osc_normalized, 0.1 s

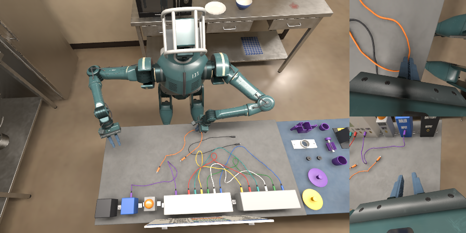R 412 -413 171, 61 19 -77, 29 -96 0, 22. L 289 84 19, -1 -31 -95, -100 0 1, 3. Base. Camera 753 -71 1159, -45 1 -89, 6 100 -2

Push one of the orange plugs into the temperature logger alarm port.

[0.000, 0.000, 0.000, 0.000, 0.000, 0.000, 0.59, 0.000, 0.000, 0.000, 0.000, 0.000, 0.000, 0.61, 0.000, 0.000, 0.000]
